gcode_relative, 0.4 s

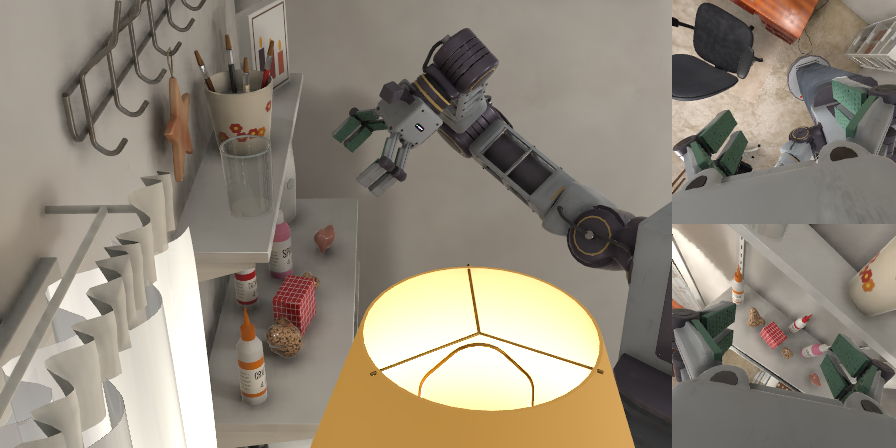R 413 -494 309, 62 -42 -66, -43 -89 17, 112. L 334 255 376, 0 0 -100, 0 -100 0, 112. Camera 1270 422 934, -57 -65 -50, -73 68 -4

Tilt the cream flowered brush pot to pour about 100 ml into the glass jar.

T1 G91 G1 X-7.2 Y-42.3 Z14.4 A-2.6 B-9.5 C-1.9 S111.9
T2 G91 G1 X0.1 Y0.0 Z0.0
